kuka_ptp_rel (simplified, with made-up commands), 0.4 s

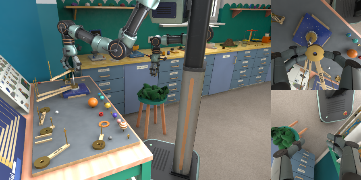R joints -46 4 130 0 -84 -80, 175 -255 46, 0 -3 -100, 13 99 -3, 60, tips 0 -39 146, 12 38 146, -12 38 146. L joints 24 -2 88 -2 -112 -11, 531 224 158, -1 0 -100, -98 19 1, 39, tips 0 27 130, 12 -28 131, -12 -29 131. Torso joints 798. Base. Camera -165 1058 477, 33 -86 -39, -93 -36 1

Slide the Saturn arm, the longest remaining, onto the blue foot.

R: PTP_REL {A1 -0.02, A2 0.09, A3 -0.01, A4 0.07, A5 0.03, A6 0.06}
R: GRIP(59.8)
L: PTP_REL {A1 2.41, A2 -1.97, A3 -4.29, A4 -1.91, A5 1.66, A6 -3.31}
L: GRIP(23.7)
